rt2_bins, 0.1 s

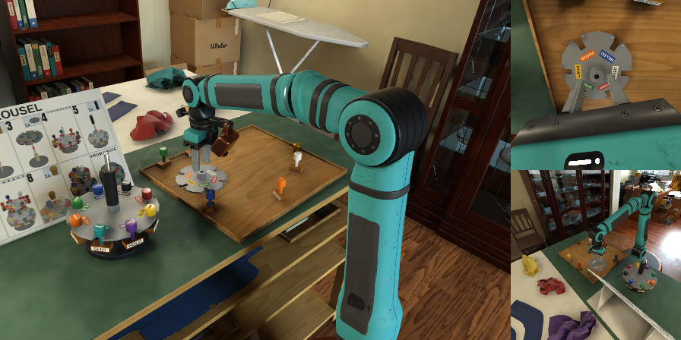R 691 8 885, 0 0 -100, 38 -92 0, 42. Camera -179 600 1523, 62 -58 -53, -65 -76 7

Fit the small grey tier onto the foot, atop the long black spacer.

0 128 128 120 128 128 128 158
